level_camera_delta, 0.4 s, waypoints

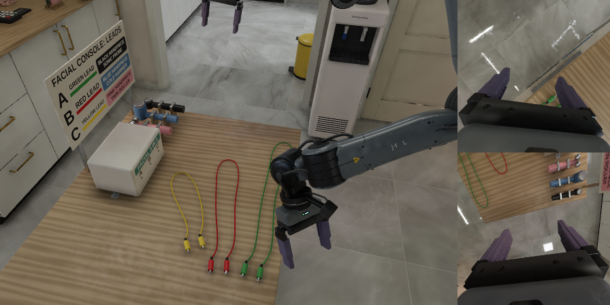R -26 430 1081, -13 99 -7, -95 -10 29, 94. L 183 688 418, 23 87 -44, -89 0 -46, 94. Base. Camera 816, 0 67 74, 100 0 0

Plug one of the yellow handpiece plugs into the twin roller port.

R500500500500500500500 L500500500 B610506448
